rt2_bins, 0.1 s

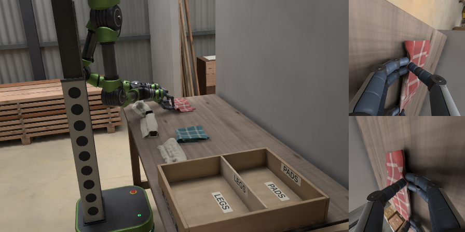R 441 55 33, 71 0 -70, -70 -1 -71, 0, tips 0 -9 144, 12 6 147, -12 8 146. L 443 211 32, 70 5 -71, 71 6 71, 0, tips 0 10 145, 12 -5 146, -12 -5 146. Base. Camera -8 -1818 685, 22 91 -35, 97 -25 -4

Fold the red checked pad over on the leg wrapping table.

0 128 128 128 128 128 128 255 128 128 128 128 128 128 128 128 128 128 128 128 128 128 128 255 128 128 128 128 128 128 128 128 128 128 128 128
